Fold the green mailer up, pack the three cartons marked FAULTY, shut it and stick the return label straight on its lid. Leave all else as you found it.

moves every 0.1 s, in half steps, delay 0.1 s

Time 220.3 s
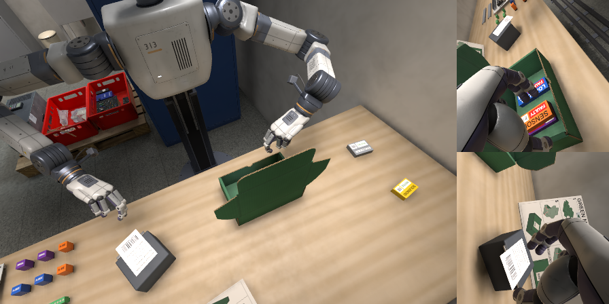C552 R395643308510585448596478483057t515511624i524582625m507583625r490540566l479539559e304574379 L525643362494600497589507545059t515490625i524416626m506416625r490460566l478461560e566608451

hold
R500492500e500492500 L498494499e501492498
R500480500e500478500 L499480497e501480498
R500462500e499464502 L501462498e501464498
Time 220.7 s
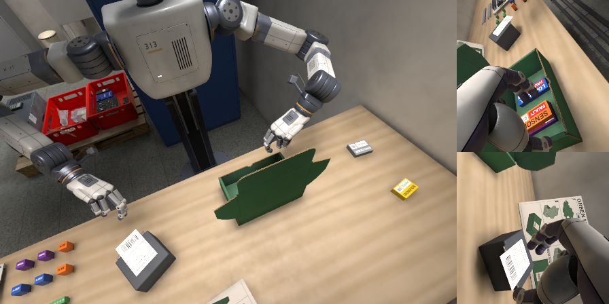C552 R395642309510585448596478483057t515511624i524582625m507583625r490540566l479539559e304574379 L525642363494600497589507545059t515490625i524416626m506416625r490460566l478461560e566608450

R500448500e498456503 L502448501e501456498
R498446499e500454504 L499446502e501454498
R498454499e499456502 L499454502e500456500
R500456500e499456502 L500456500e500456500
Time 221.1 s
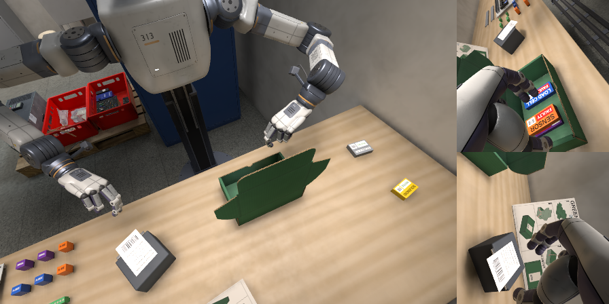C552 R395633309510585448596478483057t515511624i524582625m507583625r490540566l479539559e304566379 L525633363494600497589507545059t515490625i524416626m506416625r490460566l478461560e567601450

R500458500e500456500 L500460500e500456500
R500456500e500456500 L500458500e498458499
R500456500e500456500 L500456500e498456499
R500450500e500452500 L500450500e498452499
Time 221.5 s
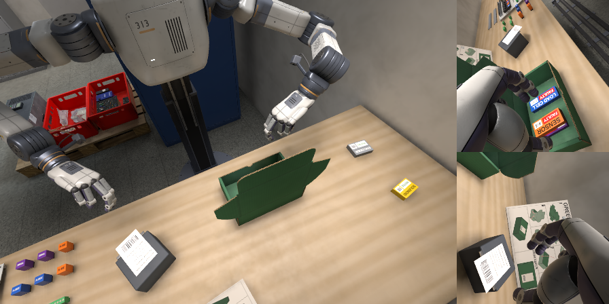C552 R395625309510585448596478483057t515511624i524582625m507583625r490540566l479539559e304558379 L525625363494600497589507545059t515490625i524416626m506416625r490460566l478461560e567592450

R500452500e501450498 L500452500e500450500
R500456500e501452498 L500456500e500452500
R500462500e502456497 L500462500e500454500
R500474500e502466497 L500474500e499466502
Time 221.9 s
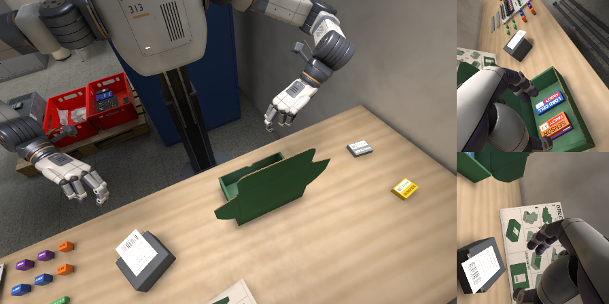C552 R395616309510585448596478483057t515511624i524582625m507583625r490540566l479539559e304548379 L524616363494600497589507545059t515490625i524416626m506416625r490460566l478461560e567583450

L500490500
hold
R501500498
hold
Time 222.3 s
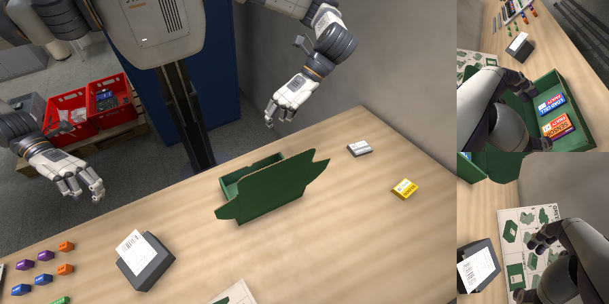C552 R395613309510585448596478483057t515511624i524582625m507583625r490540566l479539559e304544379 L525613363494600497589507545059t515490625i524416626m506416625r490460566l478461560e566579450

hold
hold
B500508491
B500523475
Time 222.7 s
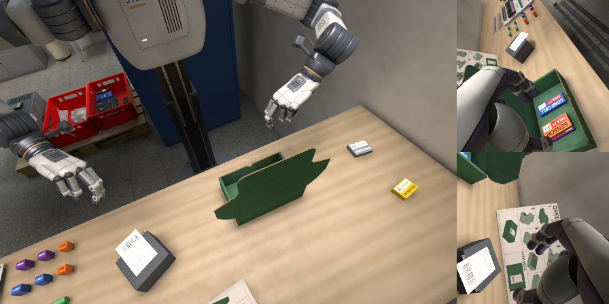C552 R395613309510585448596478483057t515511624i524582625m507583625r490540566l479539559e304544378 L524613362494600497589507544059t515490625i524416626m506416625r490460566l478461560e566579450

B500539459
B499546452
B498541456
R503498502 B497528469
